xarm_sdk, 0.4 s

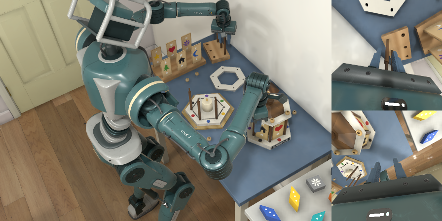R 340 -412 242, 0 0 -100, -42 -91 0, 36. L 642 153 108, 12 10 -99, -63 78 0, 29. Base. Camera -323 -1111 1413, 28 61 -74, 84 -53 -12
right.set_servo_cartesian([340.3, -411.6, 242.4, -180.0, -0.1, -24.7])
right.set_gripper_position(281)
left.set_servo_cartesian([641.8, 153.5, 108.4, -179.9, 8.9, -141.3])
left.set_gripper_position(227)
base.move(0.0, 0.0, 0.0)

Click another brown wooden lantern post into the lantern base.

right.set_servo_cartesian([340.3, -411.6, 242.3, -180.0, -0.1, -24.7])
left.set_servo_cartesian([641.7, 153.2, 108.6, -179.7, 8.5, -141.3])
left.set_gripper_position(3)
base.move(-0.1, 0.0, 0.0)
